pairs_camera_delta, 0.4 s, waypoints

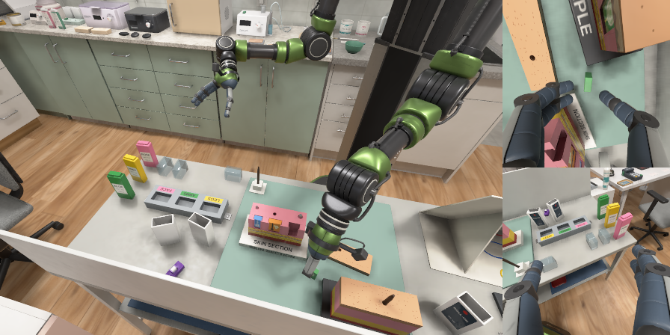R -143 -217 874, -47 88 -8, -82 -40 41, 126, tips 0 -75 146, 12 74 147, -12 74 147. L 156 229 594, 0 71 70, -59 56 -58, 38, tips 0 28 145, 12 -27 146, -12 -27 147. Base. Camera 660, 0 -71 -70

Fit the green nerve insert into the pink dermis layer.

R: position x=+0 y=+0 z=+0 index index_x=+0 index_y=+0 index_z=+0 middle middle_x=+0 middle_y=+0 middle_z=+0 | L: position x=+2 y=+22 z=+15 rotation rx=+0.0 ry=+0.4 rz=+0.3 grip=-9 thumb thumb_x=+0 thumb_y=-5 thumb_z=+0 index index_x=+0 index_y=+5 index_z=+0 middle middle_x=+0 middle_y=+7 middle_z=+0 | base forward=+0 left=+0 turn_left=+0.0
